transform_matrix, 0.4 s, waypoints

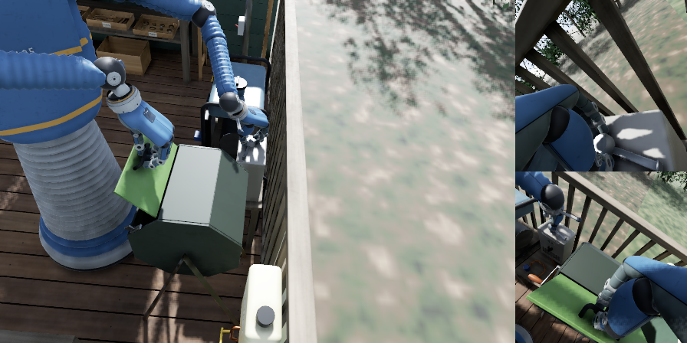R 562 154 507, -24 -23 -94, 66 68 -33, 0, tips 27 63 198, 36 86 199, 8 86 199, -22 89 194. L 517 701 220, -15 3 -99, -22 -98 0, 42, tips 27 -37 198, 41 -105 199, 11 -105 200, -18 -69 90. Camera 1316 -150 1320, -43 50 -75, 67 74 11
right matrix: -0.714 0.657 -0.239 0.562 0.700 0.677 -0.228 0.154 0.013 -0.330 -0.944 0.507; gripper: 0.000; thumb: 0.027 0.063 0.198; index: 0.036 0.086 0.199; middle: 0.008 0.086 0.199; ring: -0.022 0.089 0.194
left matrix: 0.964 -0.219 -0.150 0.517 -0.217 -0.976 0.031 0.701 -0.153 0.002 -0.988 0.220; gripper: 0.042; thumb: 0.027 -0.037 0.198; index: 0.041 -0.105 0.199; middle: 0.011 -0.105 0.200; ring: -0.018 -0.069 0.090

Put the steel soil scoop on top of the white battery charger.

right matrix: -0.711 0.662 -0.237 0.563 0.703 0.673 -0.230 0.154 0.007 -0.330 -0.944 0.508; thumb: 0.028 0.078 0.193; index: 0.036 0.078 0.196; middle: 0.008 0.077 0.194; ring: -0.021 0.086 0.193
left matrix: 0.964 -0.219 -0.152 0.517 -0.216 -0.976 0.031 0.701 -0.155 0.004 -0.988 0.221; gripper: 0.039; ring: -0.018 -0.068 0.090
